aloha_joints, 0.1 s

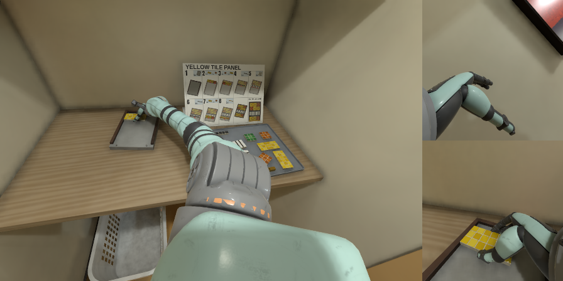R joints 24 57 8 43 65 -36 57, 521 -724 871, 64 20 -74, 30 -95 0, 29, tips 13 11 104, 13 68 105, 5 38 53. L joints -31 20 -2 130 34 19 58, 348 285 990, 79 -59 17, -55 -80 -25, 81, tips 13 10 103, 18 -89 104, 3 -89 105. Torso joints 267. Base. Head -78 41. Camera 61 -84 1401, 9 -74 -67, -97 -21 10
[-0.544, 0.352, -0.032, 2.262, 0.590, 0.333, 1.015, 1.00, 0.013, 0.010, 0.103, 0.018, -0.089, 0.104, 0.003, -0.089, 0.105, 0.415, 0.996, 0.146, 0.748, 1.143, -0.628, 0.996, 0.36, 0.013, 0.011, 0.104, 0.013, 0.068, 0.105, 0.005, 0.038, 0.053, 0.267, 0.000, 0.000, 0.000, -1.360, 0.715]

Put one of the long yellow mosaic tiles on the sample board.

[-0.543, 0.351, -0.032, 2.262, 0.590, 0.332, 1.014, 1.00, 0.013, 0.010, 0.103, 0.018, -0.089, 0.104, 0.003, -0.089, 0.105, 0.433, 0.992, 0.140, 0.725, 1.141, -0.621, 0.983, 0.17, 0.014, 0.025, 0.102, 0.014, 0.054, 0.103, 0.005, 0.038, 0.053, 0.267, 0.000, 0.000, 0.000, -1.359, 0.716]
